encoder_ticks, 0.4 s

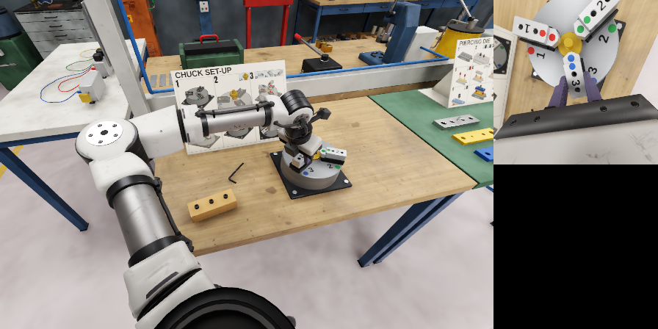R joints -28 100 88 114 -88 -67 -28, 675 -301 114, 20 -35 -92, -87 -49 0, 30. Torso joints 634. Base. Head -14 46. Camera 248 -19 577, 67 -17 -72, -24 -97 0
1734,3181,3050,3341,1042,1288,1728,30,634,0,0,2048,1890,2571

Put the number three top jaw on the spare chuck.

1734,3173,3058,3344,1054,1293,1726,0,634,0,0,2048,1890,2571
